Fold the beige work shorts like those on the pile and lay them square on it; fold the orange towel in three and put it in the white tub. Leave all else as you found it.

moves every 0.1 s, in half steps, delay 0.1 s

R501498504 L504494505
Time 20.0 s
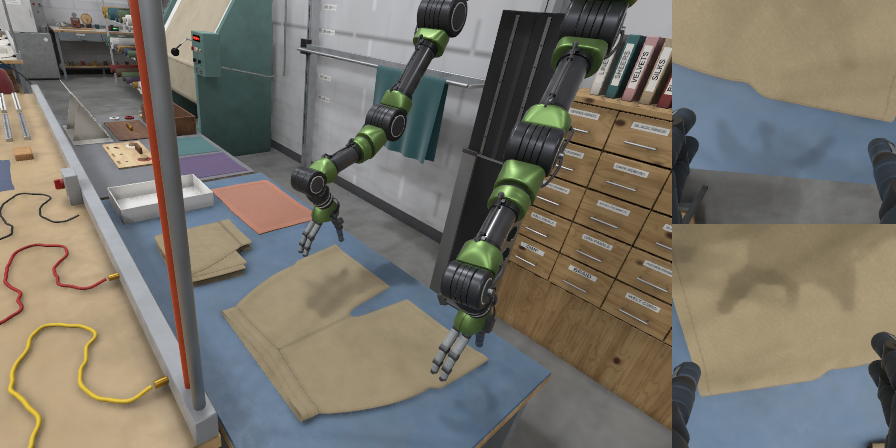C528 R507658511500600500422500437127t500425646i512574647m488574647e550571559 L586659405500600500578500563126t500575645i512426647m488426647e614554452

R493494504496504501500
R479488506493510504500
R462480506489516505500
R449474510488520508500
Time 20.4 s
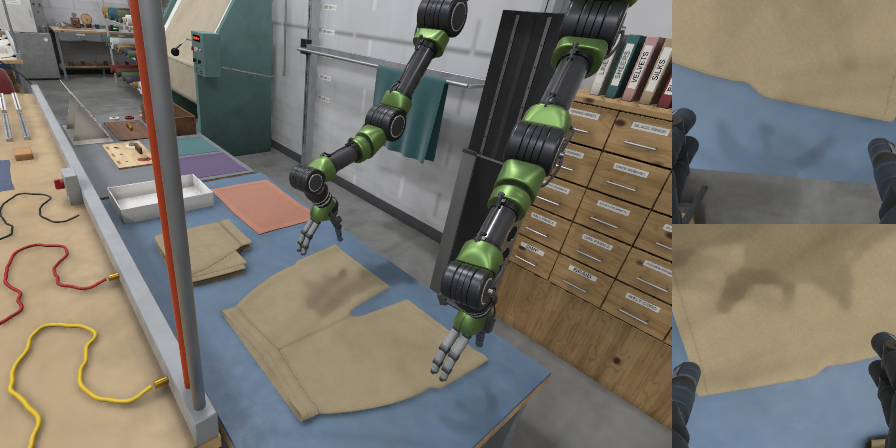C528 R505658511499600498420498439127t500425646i512574647m488574647e550572559 L586659404500600500578500563126t500575645i512426647m488426647e614553452

R440468515486524508500
R434462516482528509500
R429456520480530510500
R424452525480532512500
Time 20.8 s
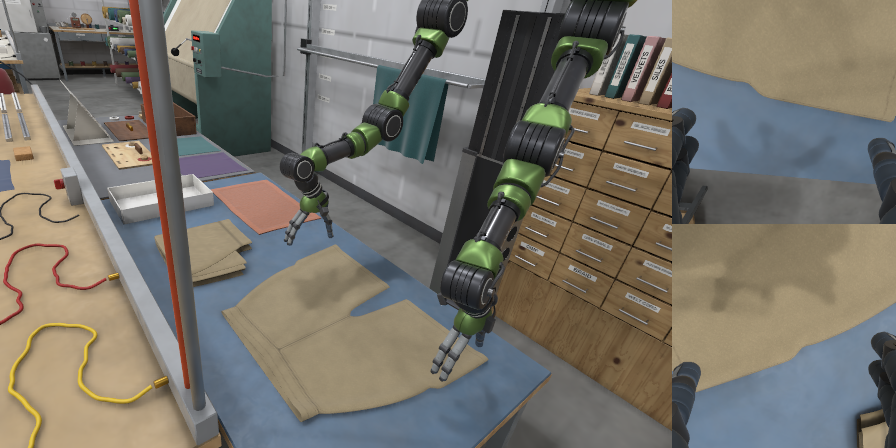C528 R495653513494599490413490451127t500425646i512574647m488574647e548573563 L586659404500600500578500563126t500575645i512426647m488426647e614553452

R420448533480532512500
R417444538478534512500
R417440544477536513500 L504496505
R416436548477536515500
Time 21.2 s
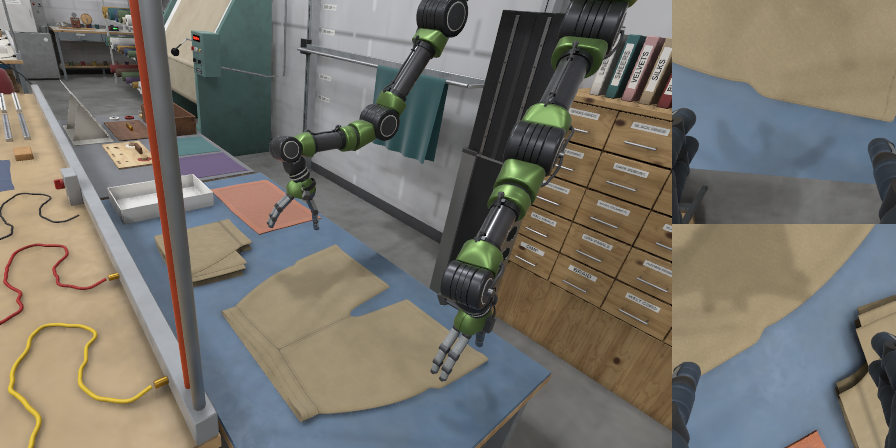C528 R482644517485597481407480470127t500425646i512574647m488574647e546574569 L586659405500600500578500563126t500575645i512426647m488426647e614553452

R418432554477536515500 Le500500500
R419428560477536515500
R421424568477536515500
R425420573478536517500
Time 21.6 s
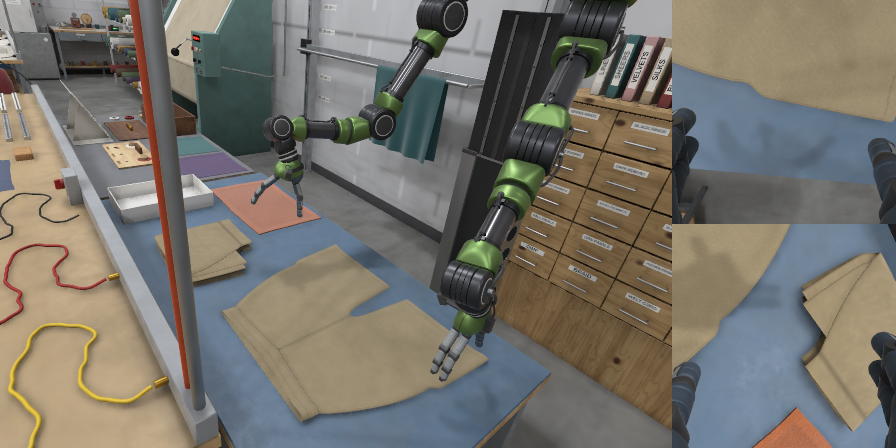C528 R468634525473592473405470492127t500425646i512574647m488574647e545576576 L586659405500600500578500563126t500575645i512426647m488426647e614553452

R430418578478536517500
R435418580478536517500
R442418581478534517500
R448418583480532516500
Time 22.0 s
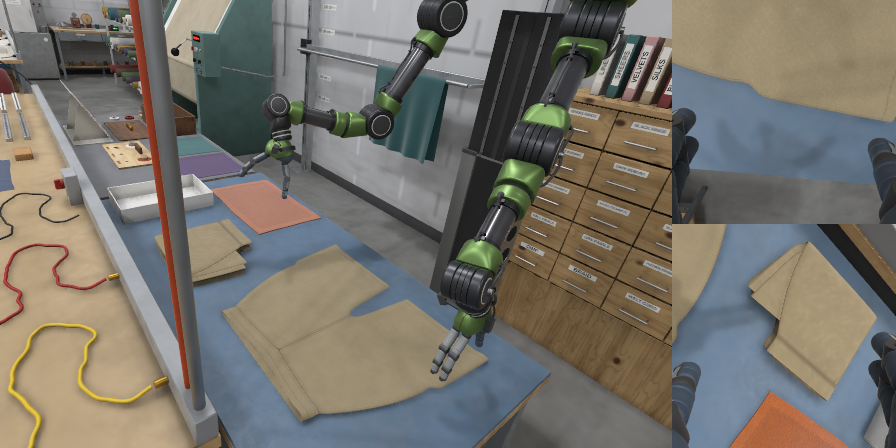C528 R456620537459586468409462516127t500425646i512574647m488574647e544577583 L586659405500600500578500563126t500575645i512426647m488426647e614553452

R455418583481530516500
R461420584481530516500
R469424581481528516500
R474426578483526515500
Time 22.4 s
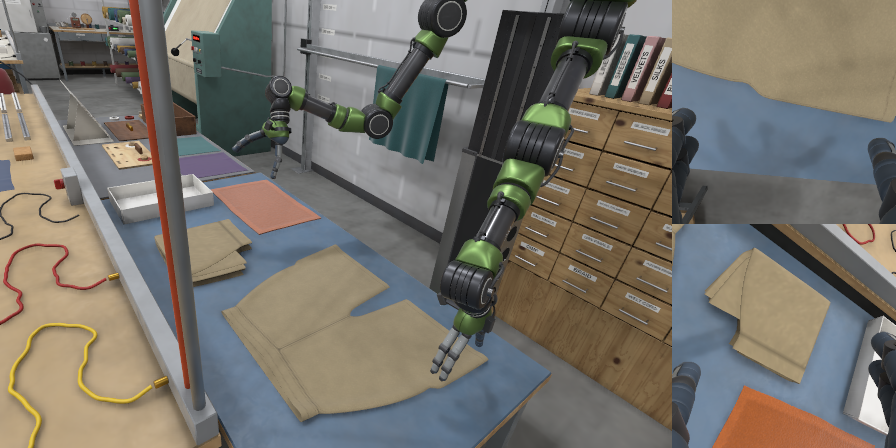C528 R448607550447578467417458535127t500425646i512574647m488574647e545578589 L586659405500600500578500563126t500575645i512426647m488426647e614553452

R479430574485524514500
R484434569487520512500
R489440563487518512500
R493446556489516511500
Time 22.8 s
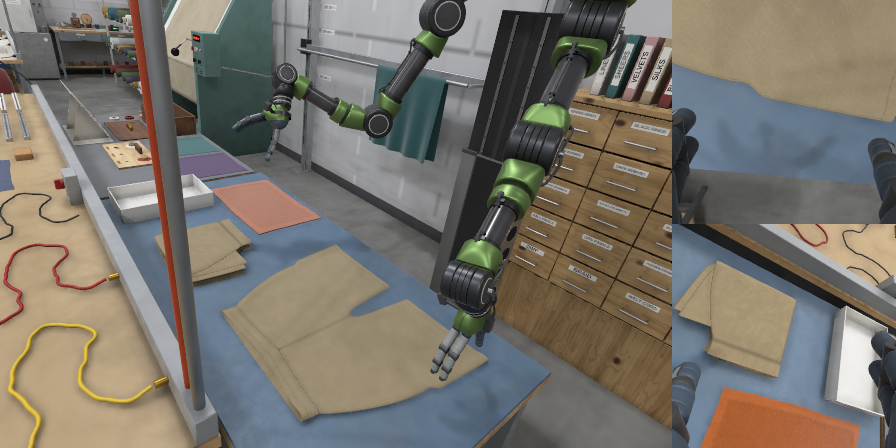C528 R444596562437571469425455549127t500425646i512574647m488574647e546579594 L586659405500600500578500563126t500575645i512426647m488426647e614553451

R496460545492514508500
hold
R501488512
hold
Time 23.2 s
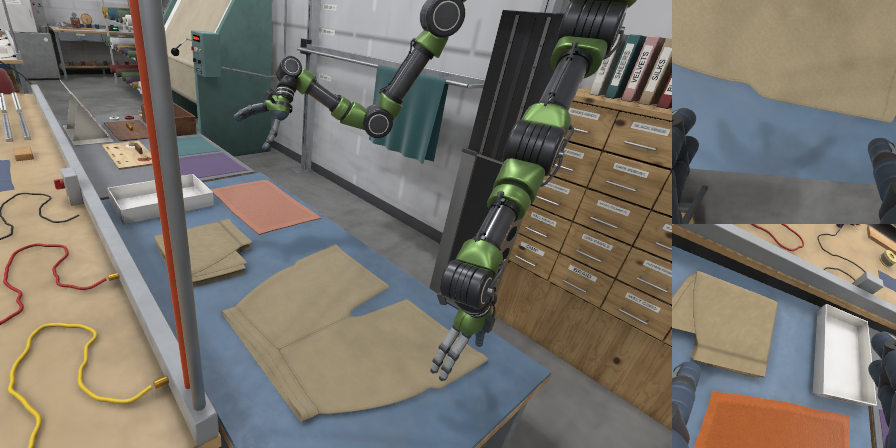C528 R442590569432567470431455556127t500425646i512574647m488574647e547580597 L586659405500600500578500563126t500575645i512426647m488426647e614553451

hold
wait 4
R505496503
hold
hold
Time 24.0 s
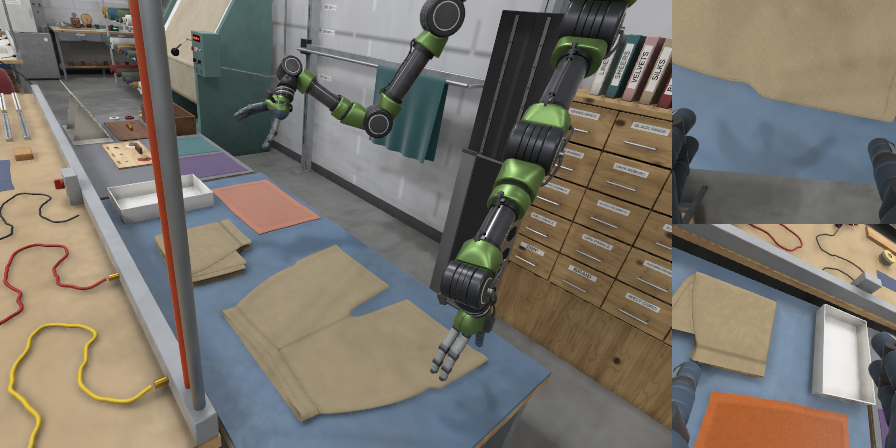C528 R443590569432567470431455556127t500425646i512574647m488574647e548580597 L586659405500600500578500563126t500575645i512426647m488426647e614553451

R502498501
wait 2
B500499501
B500496508
B500491519
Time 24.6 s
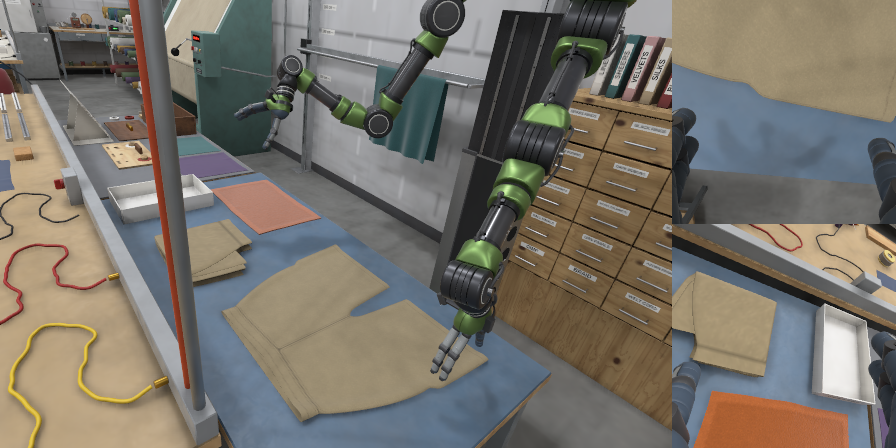C528 R443590569432567470431455556127t500425646i512574647m488574647e548580597 L586659405500600500578500563126t500575645i512426647m488426647e614553452

B501484532
B501478544
B501473555
B502469563
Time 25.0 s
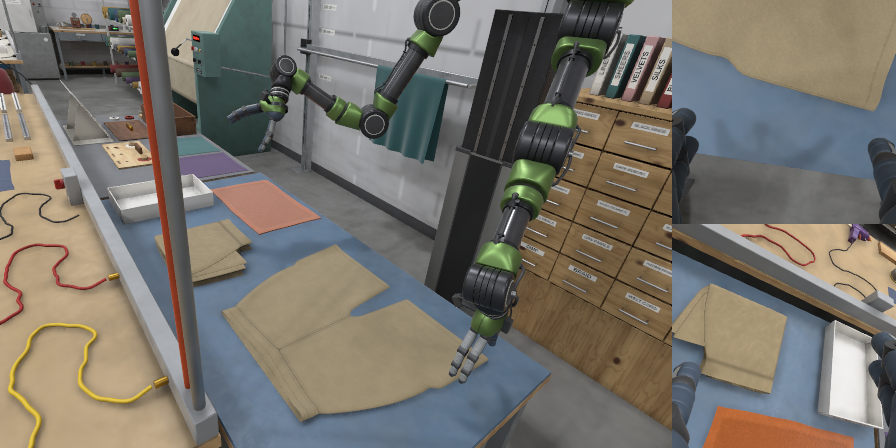C528 R440589555435567464426454550127t500425646i512574647m488574647e541580593 L597659405500600500572500570126t500575645i512426647m488426647e620553455

B503466569
B503465573
B503464575
B503464574
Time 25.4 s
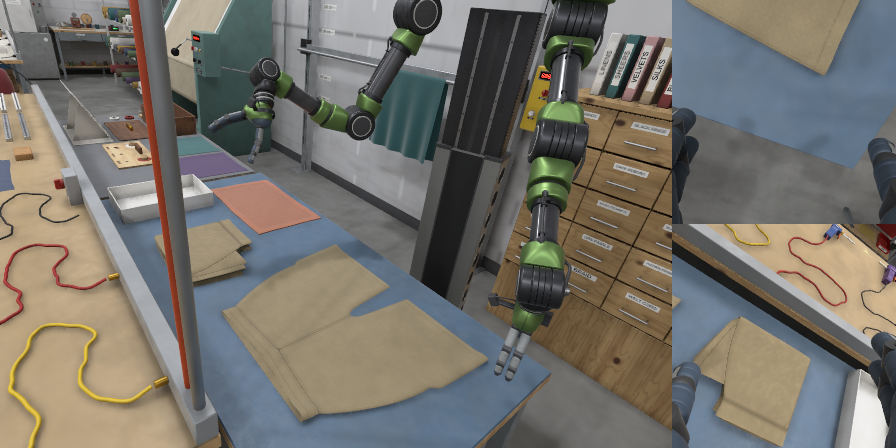C528 R435590526444567451417455533127t500425646i512574647m488574647e527580583 L621658411500600500556500583126t500575645i512426647m488426647e633553464

B503466570
B502469565
B502472558
B501476549
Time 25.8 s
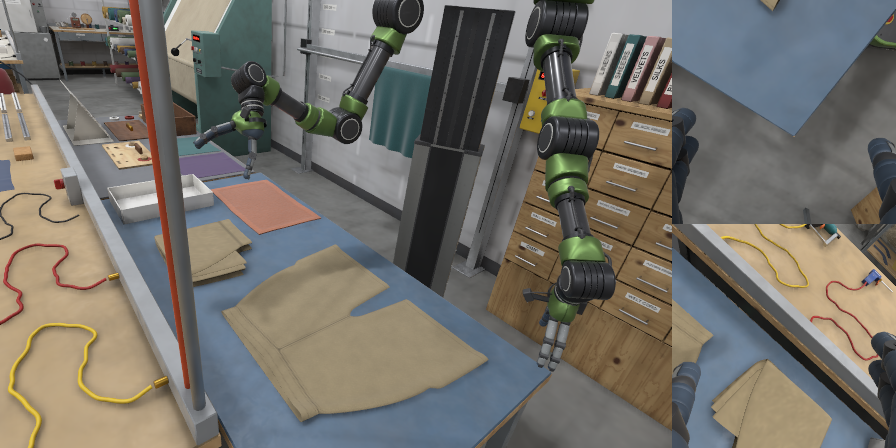C528 R438590493455567440412455515127t500425646i512574647m488574647e515580569 L644659422500600500536500593126t500575645i512426647m488426647e645553476

B501482537
B500488525
B500494512
hold
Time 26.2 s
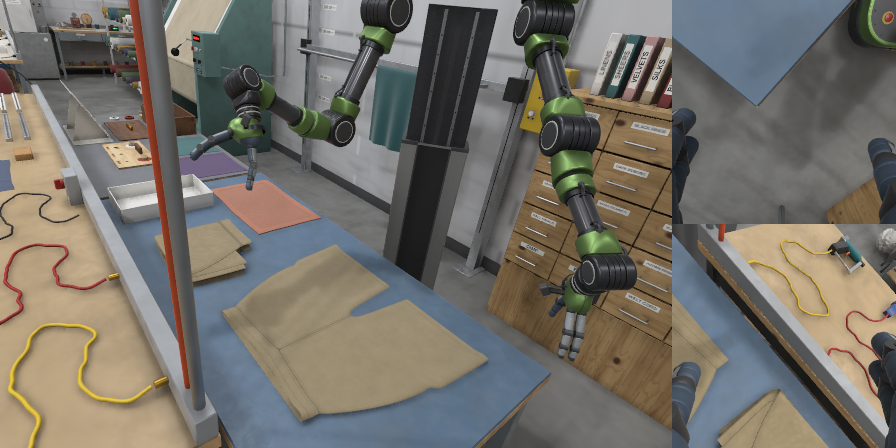C528 R442590476463567436411455504127t500425646i512574647m488574647e510580561 L655659430500600500525500597126t500575645i512426647m488426647e650553484

hold
hold
hold
hold
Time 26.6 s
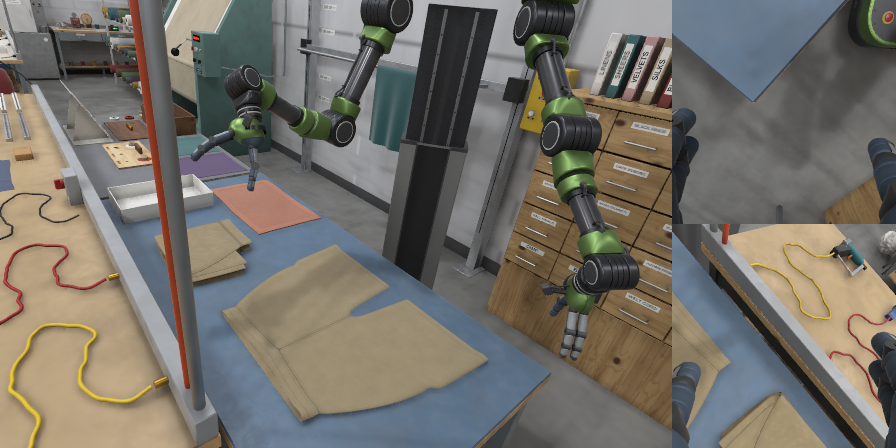C528 R443590476463567435411455504127t500425646i512574647m488574647e510580561 L656659430500600500525500597126t500575645i512426647m488426647e650553484

R498504501501502498500t500501500i500499500m500499500 L484498500495498497500t500498500i500502500m500502500
R499508498501504496500t500510500i500490500m500490500 L467500495493496496500t500490500i500510500m500510500
R501512496502508493500t500512500i500488500m500488500 L452504491488494495500t500488500i500512500m500512500
R501514496502510493500t500511500i500489500m500489500 L444502485486494494500t500489500i500511500m500511500
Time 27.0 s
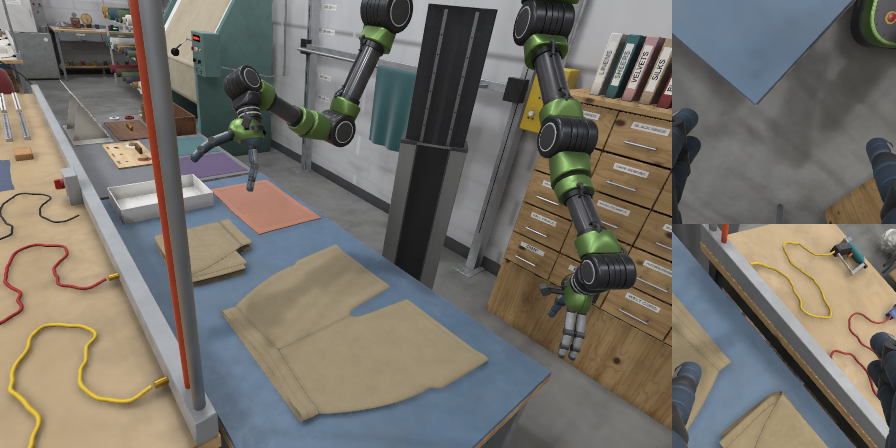C528 R443590475463567436411455504126t500428646i512571647m488571647e510580561 L654659429501600499524501597125t500572646i512429647m488429647e649555485

R500516494504510491500t500510499i500490499m500490499 L438504486484492494500t500489500i500511500m500511500
R500518494504510491500t500511500i500489500m500489500 L432504486484490494500t500489500i500511500m500511500
R500520494504510491500t500511500i500489500m500489500 L426504489482490495500t500489500i500511500m500511500
R502522493504512491500t500512500i500488500m500488500 L420502489482490495500t500489500i500511500m500511500
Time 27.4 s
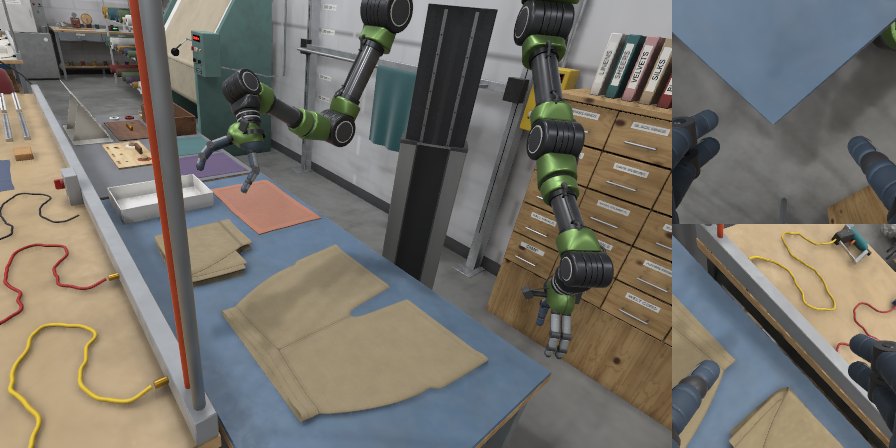C528 R443593474463570439409460508097t500443646i512556647m488556647e510579560 L644660426505599491520508598096t500557646i512444647m488444647e644558488

R502522493503512489500t500511500i500489500m500489500 L415502495482488495500t500489500i500511500m500511500
R504522493505514488500t500511500i500489500m500489500 L413500495480488495500t500489500i500511500m500511500
R504524491505514488500t500511500i500488500m500488500 L409500501481486497500t500489500i500511500m500511500
R506526490505514488500t500507500i500494500m500494500 L406498505479486500500t500489500i500511500m500511500
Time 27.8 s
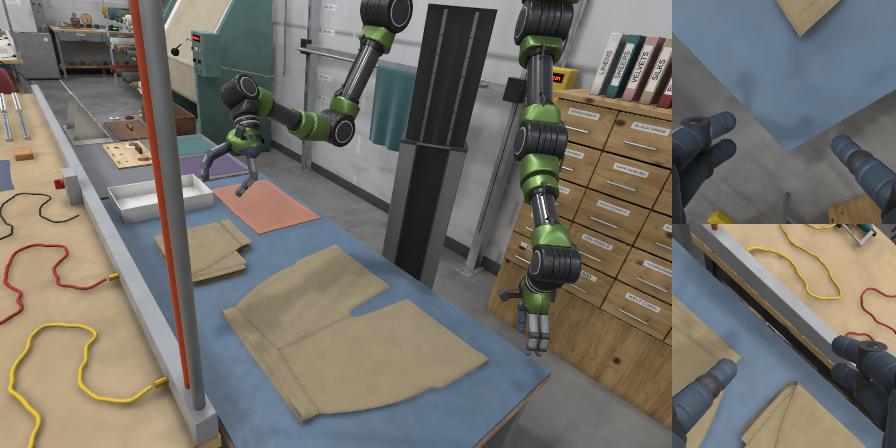C528 R443597473463574443407465514070t500456646i512543647m488543647e509579559 L631661424509598481514517597070t500544646i512457647m488457647e637561492

R506526490505514488500t500507499i500495499m500495499 L401496509479484500500t500494499i500505499m500505499
R506526492505514488500t500503500i500497500m500497500 L399496516482484501500t500497500i500503500m500503500
R506526492504516486500t500506499i500495499m500495499 L396496521482484501500t500494499i500504499m500504499
R508528492506516486500t500514497i500489498m500489498 L395494527482482503500t500487497i500510498m500510498
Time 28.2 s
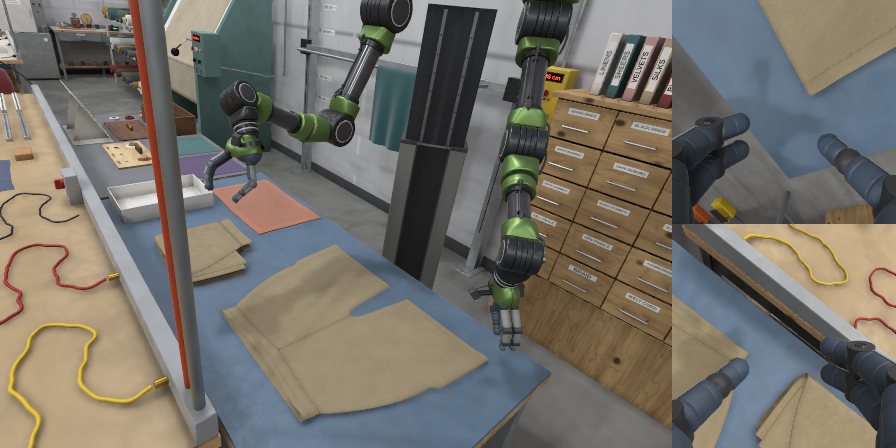C528 R443602471464578449407471520054t500465645i512535646m488535646e509579557 L615661424513595472506528596052t500535645i512466646m488466646e630565498

R510528491506516486500t500503500i500498500m500498500 L393494534483482505500t500497500i500502500m500502500
R510530491506516486500t500497501 L393492540483480507500t500503501i500499501m500499501
R512530492506516486500 L393492547484480509500
R512530492506516486500 L395490556486480508500
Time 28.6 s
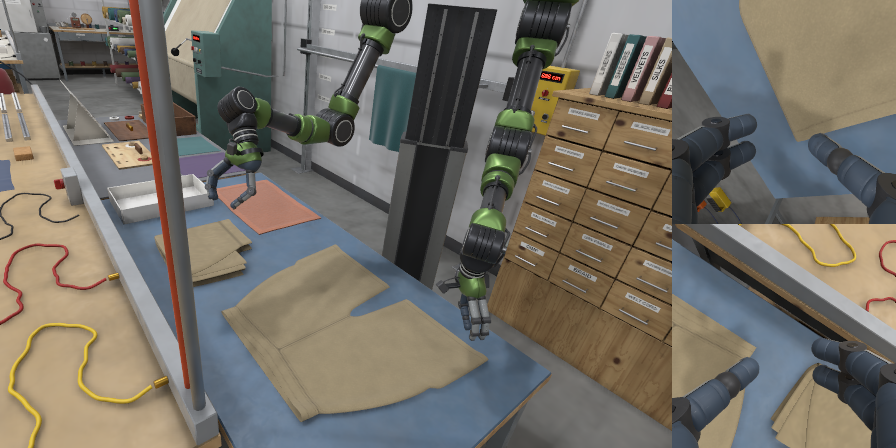C528 R444607469466583455407477528043t500470645i512530646m488530646e509578556 L598660428515592464496537593042t500529645i512470646m488470646e624569505

R514530492508518485500t500499500 L395490563486480510500t500502500i500499500m500499500
R514530492509518487500 L397488570489480511500
R516530491509518487500 L399488576491480513500
R517530493508516485500 L400488582494480514500
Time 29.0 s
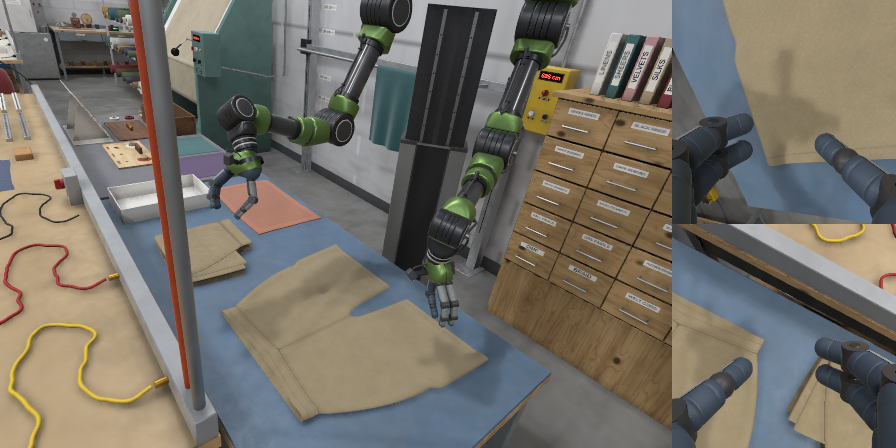C528 R446612468469587462408483536048t500467646i512532646m488532646e509577554 L580658437515590458484544588047t500533646i512468647m488468647e620573514

R519530493508518485500 L407488590496478514500
R519530495508518485500 L408486596496478516500
R519530495508518485500 L414486603498478515500
R522528496508518485500 L417484606500480515500
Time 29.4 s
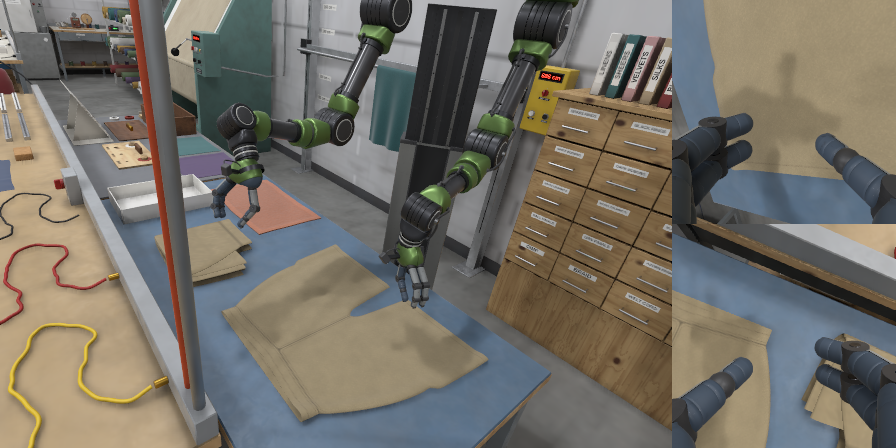C528 R448618467473591469411489544048t500467645i512532646m488532646e509577553 L564657451514589457470545584048t500533646i512468647m488468647e617576523

R522528496509516487500 L423484611502480516500
R521528494509516487500 L430484615504480515500
R522528496509516487500 L436484620506480515500
R522526496507518488500 L441484622510482514500
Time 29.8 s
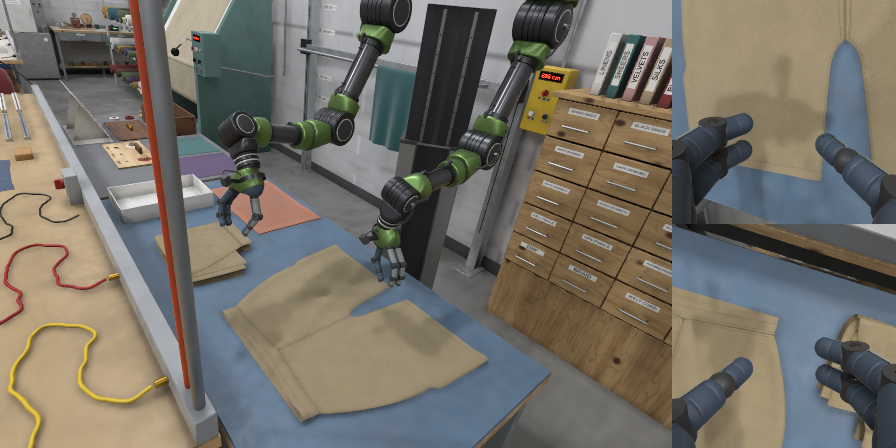C528 R451623466478595476415493552048t500467645i512532646m488532646e509576551 L550654468511590458457542580048t500533646i512468647m488468647e617579532

R524526495507518488500 L445482623513482515500
R524524495509516487500 L452482626513482515500
R524524495509516487500 L458480626514484513500
R524524497509514487500 L465480626516484512500
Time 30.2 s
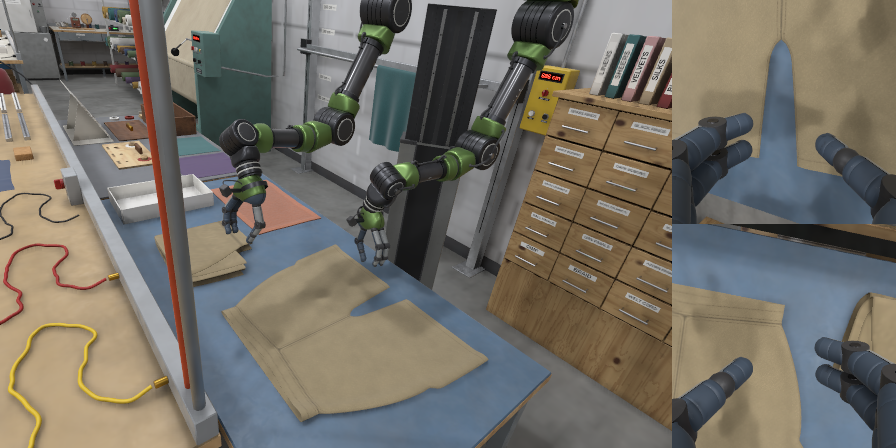C528 R455628465483597483420496560048t500467645i512532646m488532646e509575549 L541652488508593464446534577048t500533646i512468647m488468647e619582539

R525524499507514488500 L468478625516486512500
R525522499507514490500 L474480623517486510500
R525520499507514490500 L479478620517486510500
R522520498507514490500 L485478618519488509500
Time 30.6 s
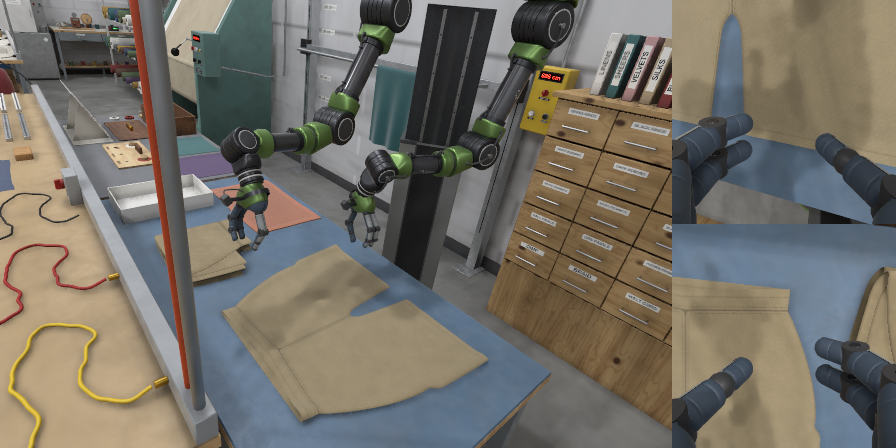C528 R458632465488599488425499566048t500467645i512532646m488532646e509575548 L534649508505596473437524574048t500533646i512468647m488468647e622584546

R522518498507514490500 L490478615519488507500
R520518498508514492500 L494478612521490507500
R520516498508512492500 L497476607518490505500
R520514498506512492500 L501476601518492505500
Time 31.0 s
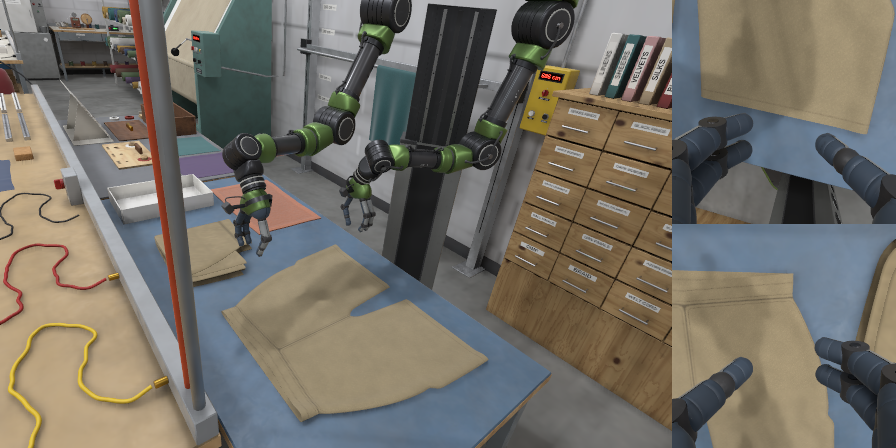C528 R462635465493600494430500572048t500467645i512532646m488532646e509574547 L532645527502599483431514571048t500533646i512468647m488468647e625585550

R521514500506510492500 L504478596518492503500
R519512501506510492500 L506478590518492503500
R517512501505510495500 L509480583517494501500
R516510500505508495500 L508480575515494502500
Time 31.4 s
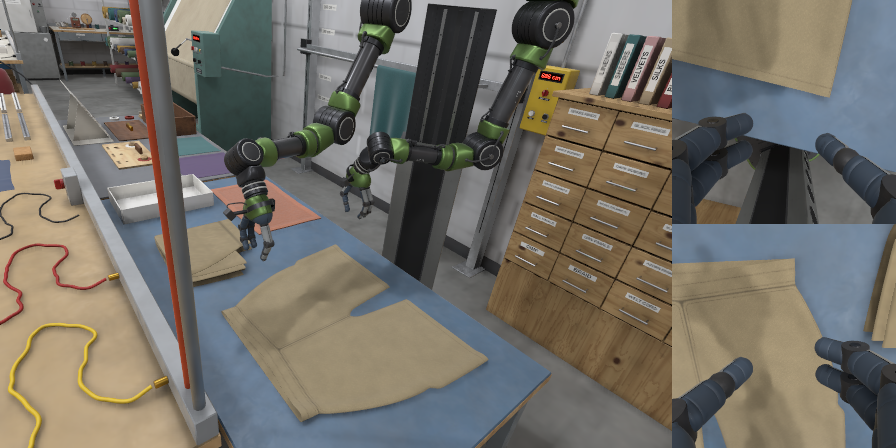C528 R464638464498600498435500576048t500467645i512532646m488532646e509574546 L532642543501600493428506569048t500533646i512468647m488468647e629586553

L508486552511496501500
L506492529506498500500
hold
hold
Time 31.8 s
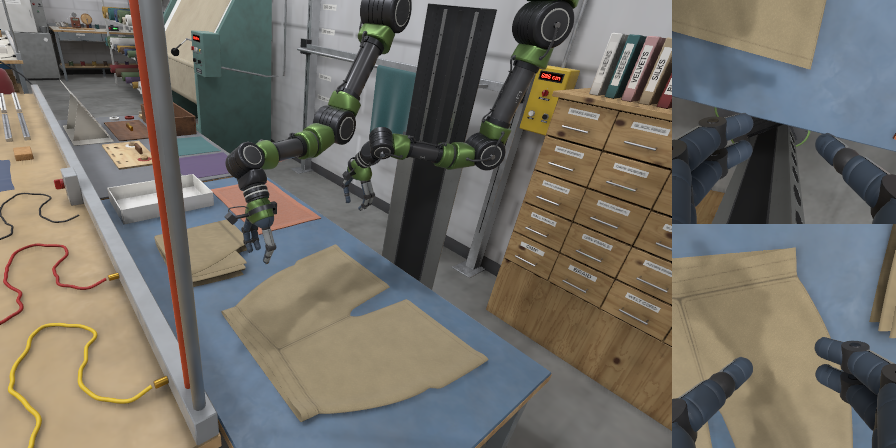C528 R466639464500600500437500578048t500467645i512532646m488532646e509573545 L532639552500600499426501567048t500533646i512468647m488468647e631587555

hold
hold
R503498503
hold
L504498501
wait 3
B501500500
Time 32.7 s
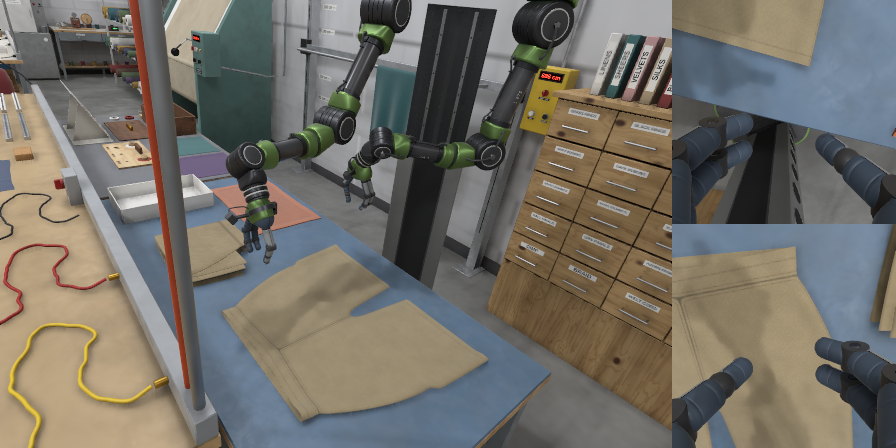C528 R466640464500600500437500578048t500467645i512532646m488532646e509574545 L533639553500600500426500567048t500533646i512468647m488468647e631587555

B508494501
B519485501
B529477502
B532476502
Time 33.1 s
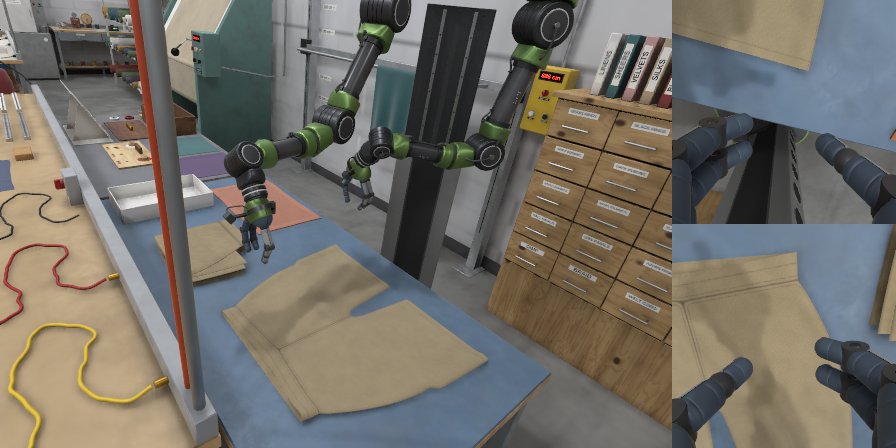C528 R464638462499600500437500578048t500467645i512532646m488532646e506573542 L530639550500600499426500567048t500533646i512468647m488468647e627587552

B526480502
B513489501
hold
hold
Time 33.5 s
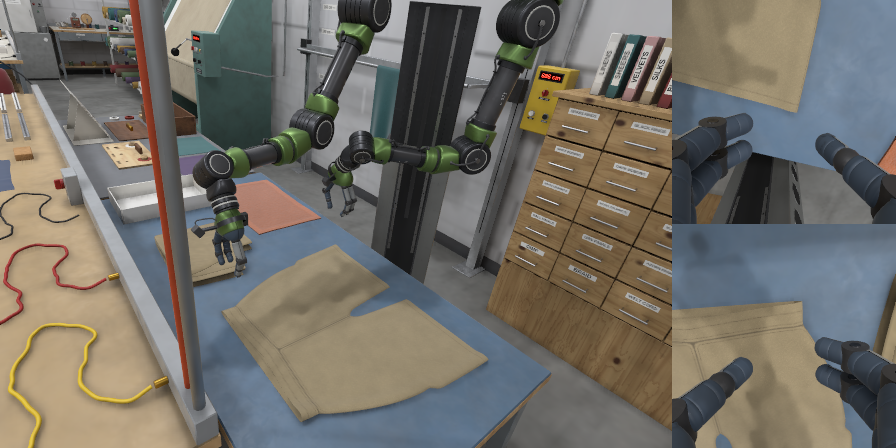C528 R450642450501600501437500578048t500467645i512532646m488532646e495573533 L516640539501600501426500567048t500533646i512468647m488468647e617587544

hold
hold
hold
hold
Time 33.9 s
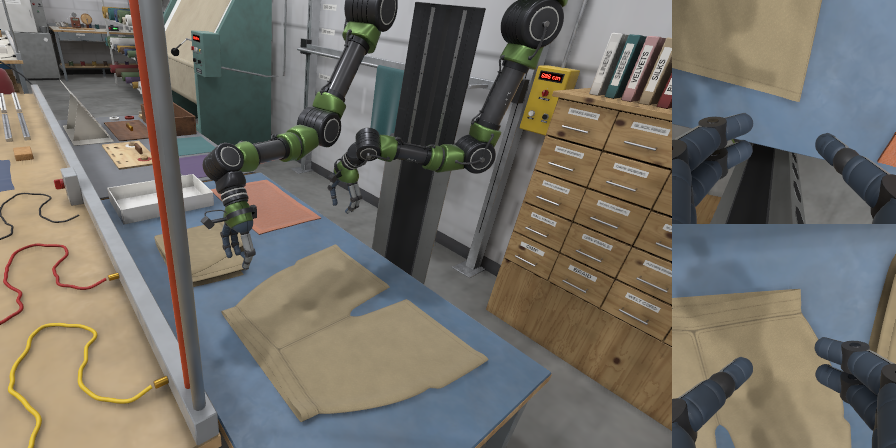C528 R455638454499600499437500578048t500467645i512532646m488532646e496574534 L521639543500600499426500567048t500533646i512468647m488468647e618587544

hold
hold
hold
hold
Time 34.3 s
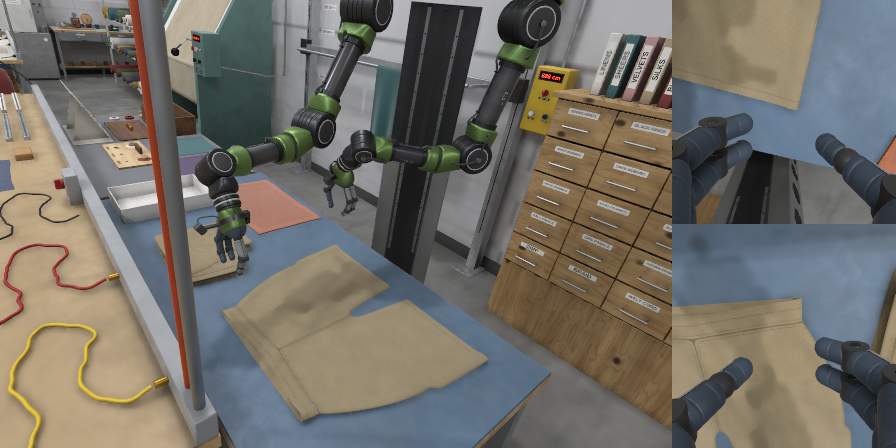C528 R452640452500600500437500578048t500467645i512532646m488532646e495573533 L518640540501600500426500567048t500533646i512468647m488468647e617587544

hold
hold
hold
R500502500 L500502500
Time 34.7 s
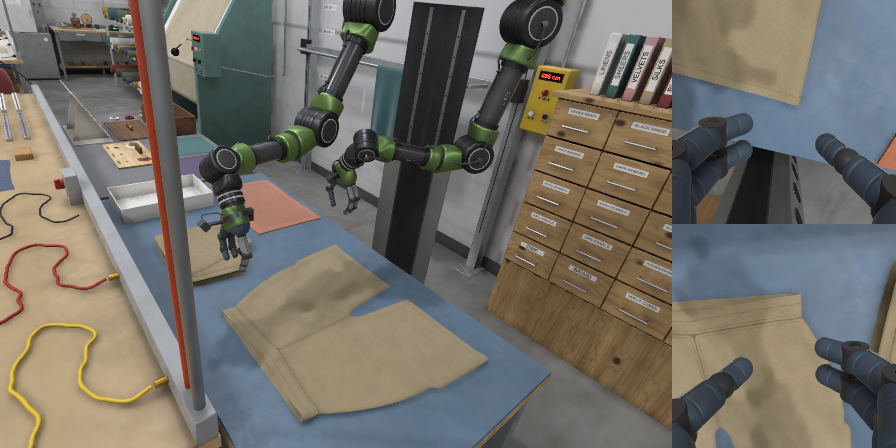C528 R454639453500600500437500578048t500467645i512532646m488532646e496573533 L519639541500600500426500567048t500533646i512468647m488468647e617587544

R503510503e500512500 L503512503e500512500
R505524505e500528500 L505526505e500528500
R505542505e499542498 L505544503e500544500
R504558501e497550497 L504558501e498552499
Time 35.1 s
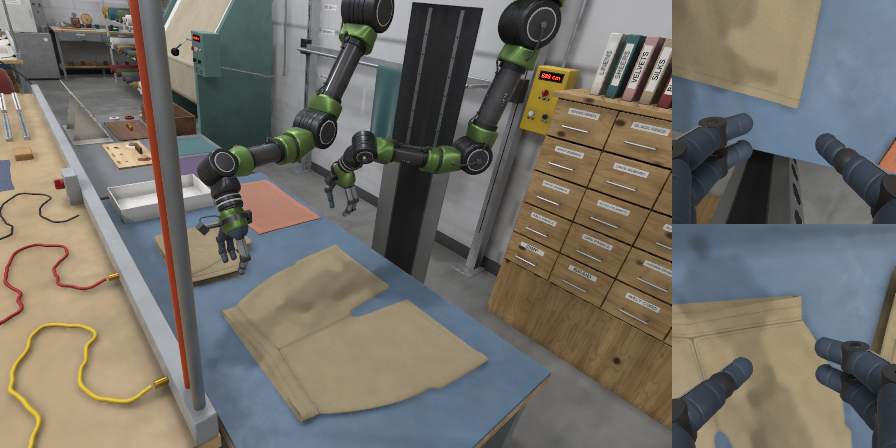C528 R453641452500600500437500578048t500467645i512532646m488532646e496575534 L519641541500600500426500567048t500533646i512468647m488468647e617588544

R502566499e496552495 L502566499e498556499
R502562499e497554497 L502562499e498556499
R501558502e498554499 L502560501e498556501
R502550501e499554498 L502554501e500556500
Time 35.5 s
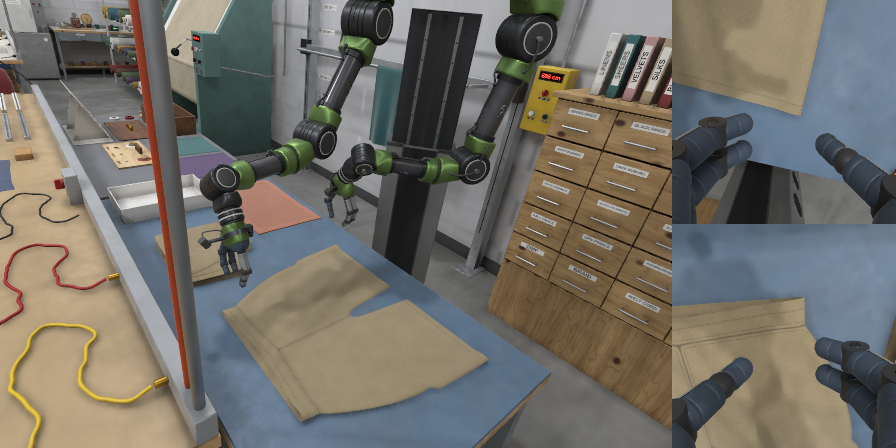C528 R453652452500600500437500578048t500467645i512532646m488532646e495583533 L519651541500600500426500567048t500533646i512468647m488468647e617597544

R503552503e499554498 L503554503e500556500
R502550501e499554498 L503552503e498556501
R502550501e499554498 L502550501e498556499
R502540501e499556498 L502542501e498556499
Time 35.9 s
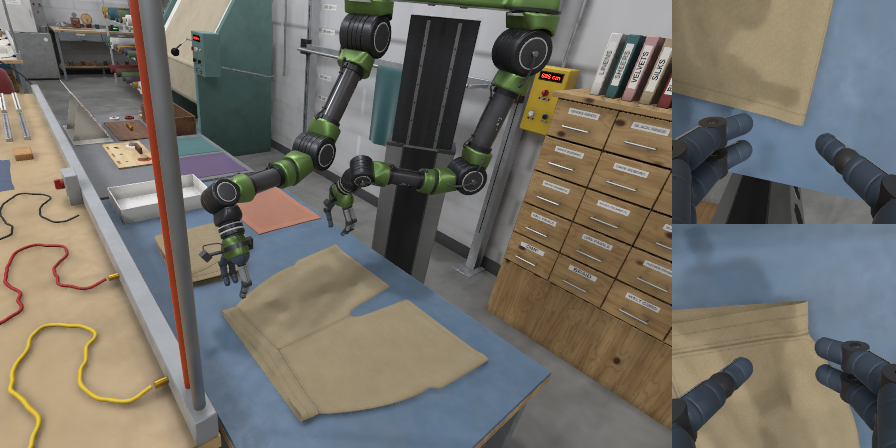C528 R453660453500600500437500578048t500467645i512532646m488532646e496593533 L519660541500600500426500567048t500533646i512468647m488468647e617606544

R502524501e500540500 Le498540499
hold
R502502501
hold
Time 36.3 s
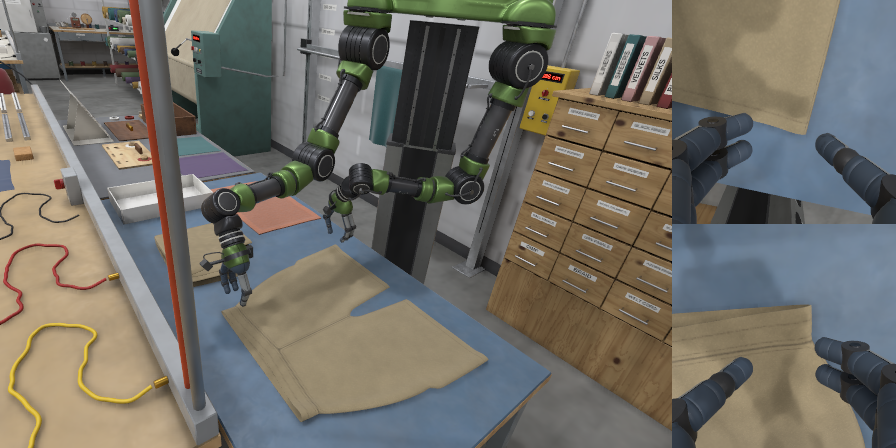C528 R453666452500600500437500578048t500467645i512532646m488532646e496600534 L519665541500600500426500567048t500533646i512468647m488468647e617613544

hold
hold
R499512502 L497514497498502499500
R495524505498500499500 L492526494
